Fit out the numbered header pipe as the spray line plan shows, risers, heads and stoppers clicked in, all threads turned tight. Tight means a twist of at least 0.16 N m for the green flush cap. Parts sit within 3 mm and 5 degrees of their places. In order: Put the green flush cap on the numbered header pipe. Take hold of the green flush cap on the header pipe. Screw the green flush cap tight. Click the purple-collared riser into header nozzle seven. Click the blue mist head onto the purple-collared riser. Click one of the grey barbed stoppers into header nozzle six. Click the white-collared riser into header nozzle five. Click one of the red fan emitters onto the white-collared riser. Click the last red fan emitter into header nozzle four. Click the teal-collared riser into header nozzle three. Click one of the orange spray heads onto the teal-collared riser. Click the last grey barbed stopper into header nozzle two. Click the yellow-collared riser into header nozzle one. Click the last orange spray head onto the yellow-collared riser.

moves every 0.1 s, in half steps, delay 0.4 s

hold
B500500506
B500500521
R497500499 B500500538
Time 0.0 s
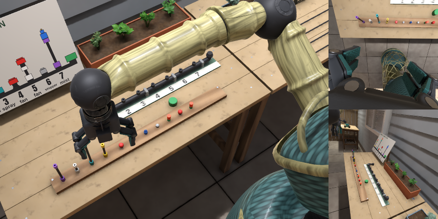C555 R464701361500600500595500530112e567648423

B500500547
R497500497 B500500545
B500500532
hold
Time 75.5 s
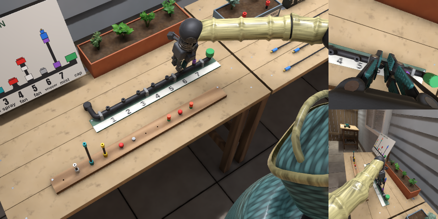C555 R515770493485597521583500555026e642700460

R487456485
R476454470
R458462452
R445474438
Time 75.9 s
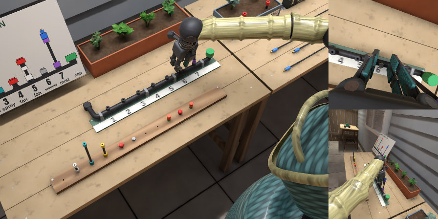C555 R515768493485597521583500556032e642699460

R434486424e440490504
R427494422e432498504
R424498423
R420498425
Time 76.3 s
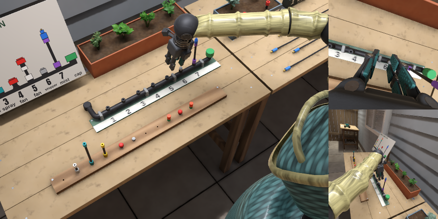C555 R509759485485597522583500555032e638694460

R418500425
R417500428e413500496
R416502432
R414502433
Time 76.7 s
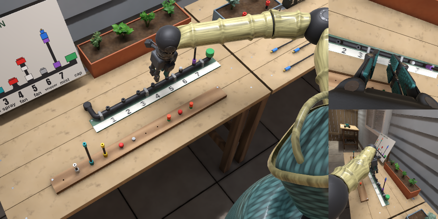C555 R493758469486597522583500555032e624692461

R414498433
R413498431e408498481
R414500433e407502477
R415500435e406504473
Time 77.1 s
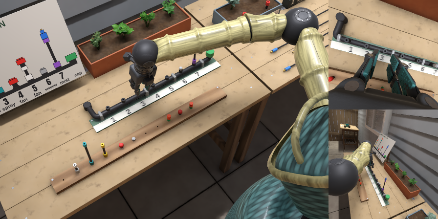C555 R475759453486597521583500555032e605691459

R415498435e409504470
R415500435
R416502432
R415500430
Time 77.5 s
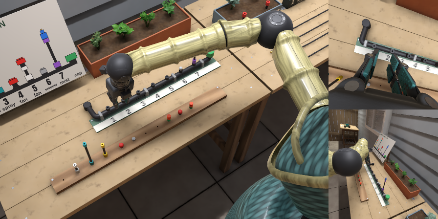C555 R457758439486597521583500555032e584690455

R417498430
R421500428e415508451
R426500425e419510450
R431500421
